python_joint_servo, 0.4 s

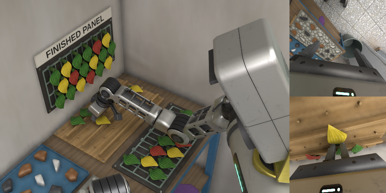R joints 26 26 23 74 9 -84 7, 494 -551 22, 34 -25 -91, 60 80 0, 16. L joints 109 37 -85 108 109 -101 73, 385 123 299, 0 0 -100, 0 100 0, 110. Torso joints 472. Base. Camera 337 470 1042, -3 -74 -67, -100 4 -1
right.servo_j([0.450, 0.458, 0.404, 1.295, 0.153, -1.465, 0.127])
right.gripper.move(0.016)
left.servo_j([1.894, 0.653, -1.483, 1.886, 1.908, -1.755, 1.278])
left.gripper.move(0.110)
torso.move(0.472)
base.move(0.000, 0.000, 0.000)

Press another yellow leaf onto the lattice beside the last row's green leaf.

right.servo_j([0.452, 0.458, 0.403, 1.292, 0.153, -1.464, 0.128])
right.gripper.move(0.008)
